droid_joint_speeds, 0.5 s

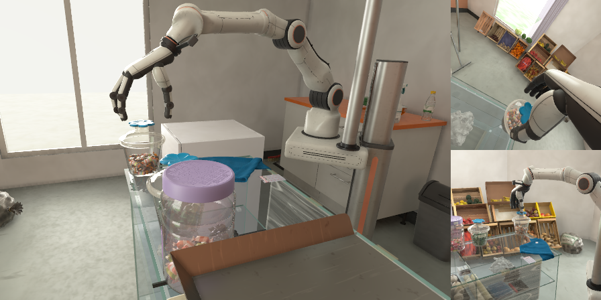R joints -57 42 52 -26 59 3, 516 678 205, -1 1 -100, 74 68 0, 105, tips 21 3 177, 30 129 178, 6 130 178, -18 130 173, -39 131 153. Torso joints 581. Camera -18 1386 391, 35 -88 -32, -92 -38 4

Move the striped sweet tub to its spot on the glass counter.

[0.11, 0.02, -0.04, 0.04, 0.02, -0.09, 0.23, 0.000, 0.000, 0.000, 0.000, 0.000, 0.000, 0.000, 0.000, 0.000, 0.000, 0.000, 0.000, 0.000, 0.000, 0.000, 0.000]
